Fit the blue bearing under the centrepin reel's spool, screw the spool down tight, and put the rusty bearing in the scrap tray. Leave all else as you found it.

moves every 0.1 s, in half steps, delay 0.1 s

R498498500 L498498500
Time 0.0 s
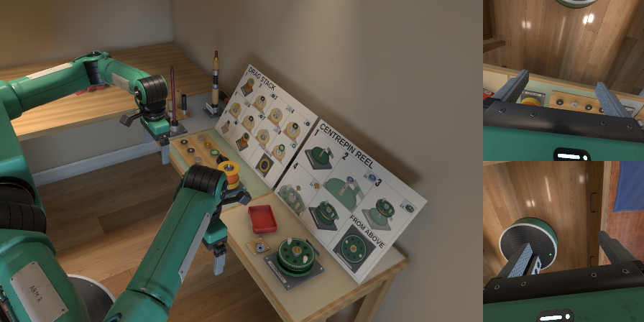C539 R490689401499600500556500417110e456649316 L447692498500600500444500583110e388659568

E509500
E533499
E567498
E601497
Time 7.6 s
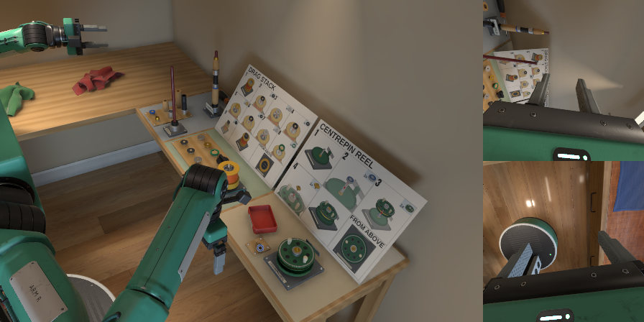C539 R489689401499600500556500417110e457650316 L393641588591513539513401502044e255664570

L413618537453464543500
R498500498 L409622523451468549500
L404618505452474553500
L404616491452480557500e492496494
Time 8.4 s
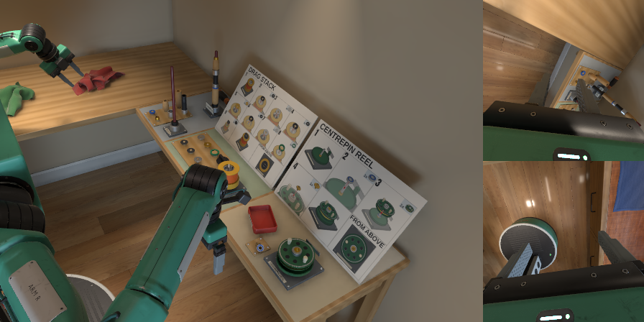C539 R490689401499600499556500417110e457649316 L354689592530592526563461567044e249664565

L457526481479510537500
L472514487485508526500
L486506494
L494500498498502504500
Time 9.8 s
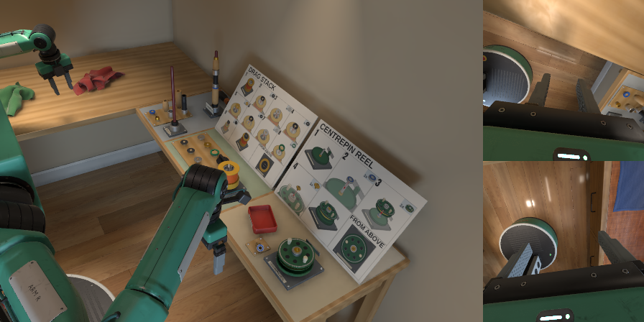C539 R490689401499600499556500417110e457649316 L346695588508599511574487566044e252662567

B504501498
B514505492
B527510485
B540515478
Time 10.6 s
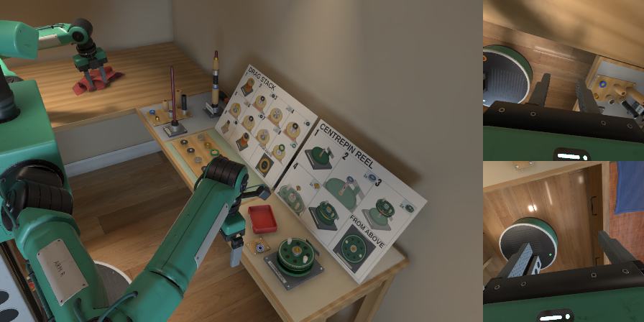C539 R502689408499600500548500412110e460649325 L377695608509599510580487559044e278662593

B554519469
B545516474
B534512480
B521508488
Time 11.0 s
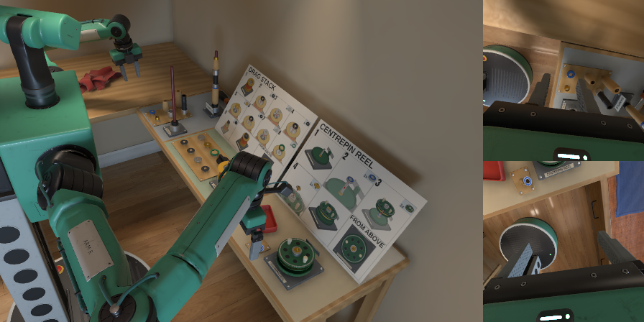C539 R514689413499600499540500408110e465650335 L407695623510599509585487552044e310662619

hold
hold
hold
hold
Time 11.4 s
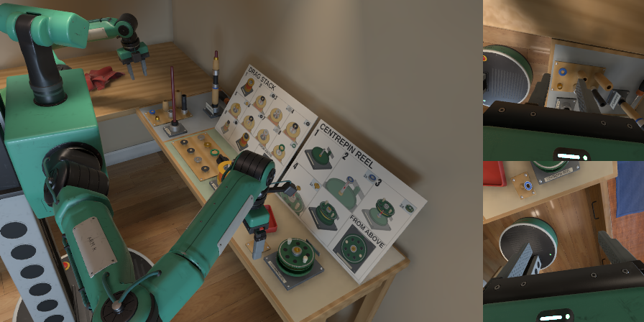C539 R514689412499600500539500408110e465650336 L409694624510599509585487551044e313662621

hold
hold
hold
hold
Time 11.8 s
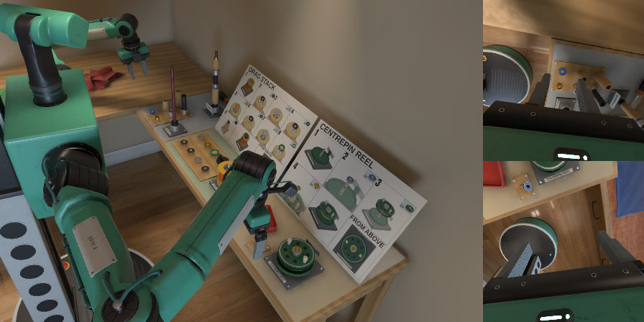C539 R514689413499600500539500408110e466649336 L410695624510599509585487551044e313662622

L510498506
L524500517502500500500
L546504533503500497500
L566504547503500495500
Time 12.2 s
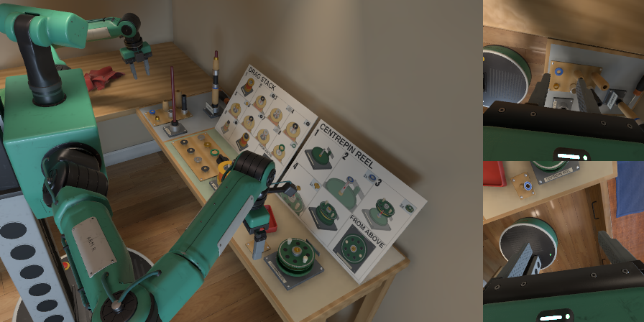C539 R514689413499600500539500408110e466649336 L415695628511599510585486551044e318661624

L580506556505500495500
L587506560507498494500
L588506562507498494500
L590504562
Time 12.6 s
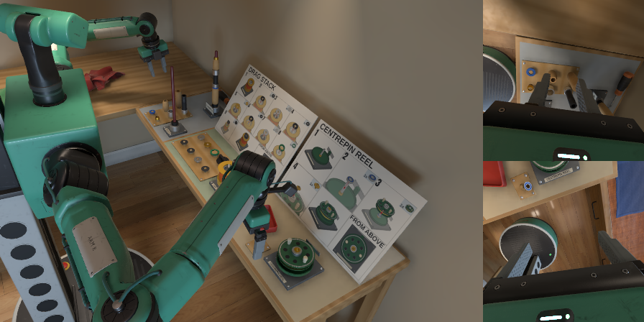C539 R514689413499600500539500408110e466649336 L432697640514598513584481551044e333660631

L591508558505500497500
L591512551507500494500e584494518
L591514547e581492515
L587516542505498497500
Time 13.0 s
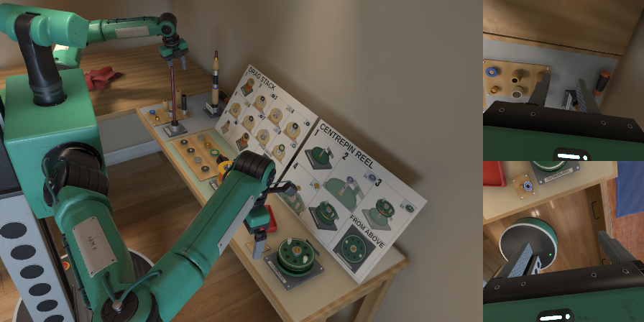C539 R514689413499600500539500408110e466649336 L449699650516598516584479550044e346659635

L588520536
L589526529
L588528525502500498500
L584528520
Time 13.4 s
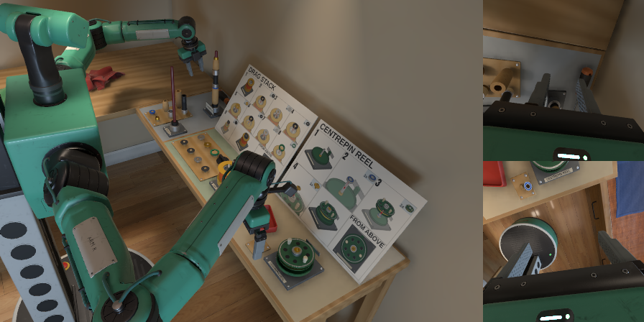C539 R514689413499600500539500408110e466650336 L468704658516597517583477551044e364659637

L582526518e584502491
L576524518
L558518514
L537512508
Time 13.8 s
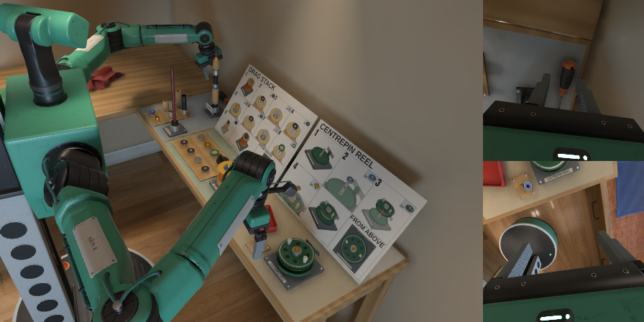C539 R514689413499600500539500408110e465650336 L484710662516597517583477551044e381660636

L515504505
hold
hold
hold
L500498498
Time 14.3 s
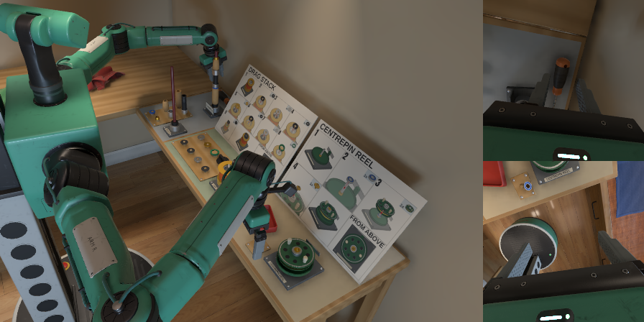C539 R514689413499600500539500408110e465650336 L488712662517597517583477551044e386660635

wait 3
L502510498500500500497
L509524494500502500500
L518550488
L525568484500502500500
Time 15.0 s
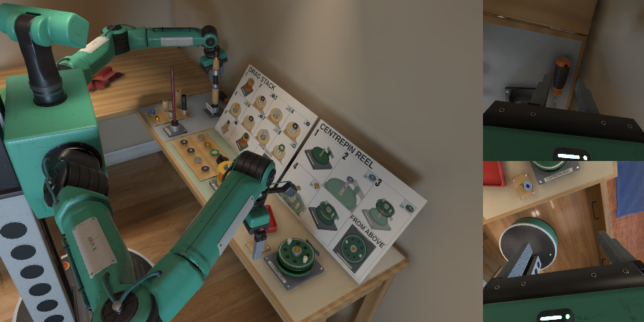C539 R514689413499600500539500408110e465650336 L489714662517597517583477550041e387661635

L523578491500502500500
L518574498e529522491
L511558504
L507534505
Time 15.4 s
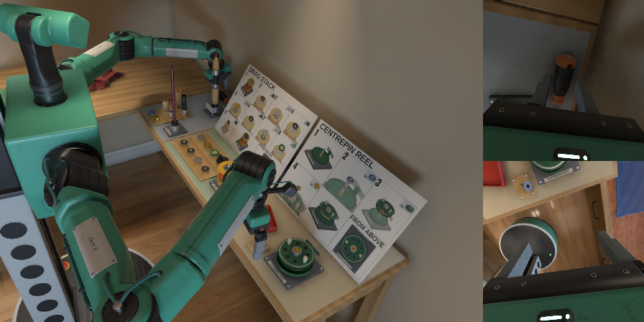C539 R514689413499600500539500408110e466650336 L494731660517597517584477549041e394667633

L503516503
hold
L498498498
L498498498500500500460
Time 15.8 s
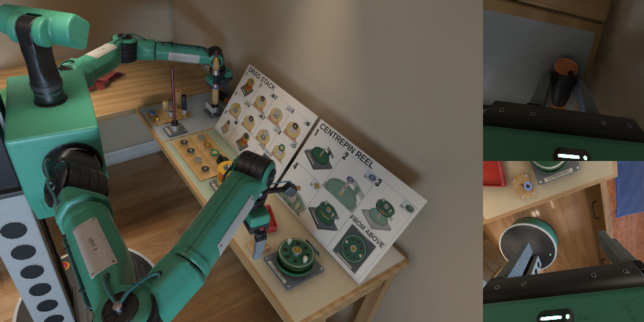C539 R514689413499600500539500408110e465650336 L495735661517597517584477549041e394668632

hold
hold
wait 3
L494484499
L488468501
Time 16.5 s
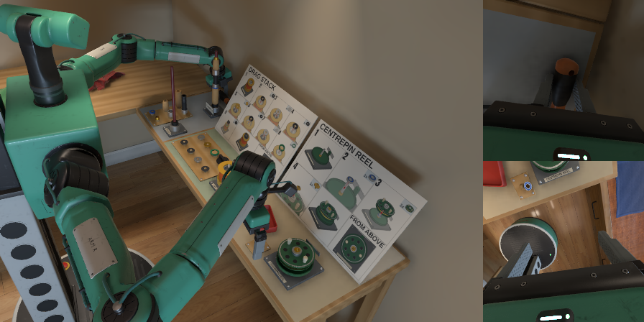C539 R514689413499600500539500408110e466650336 L495735661517597517584477549034e394668633

L477444509
L468430522
L454428543
L443436564
